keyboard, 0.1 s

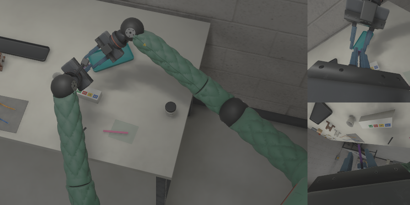R -247 1558 1042, -77 56 -29, 61 54 -58, 36. L -255 1529 1004, 27 55 79, 61 54 -58, 7. Camera 1746, 0 88 48, 100 0 0

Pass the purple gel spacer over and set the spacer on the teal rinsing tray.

R> d1 r1 L> d1 r1 w1 x6
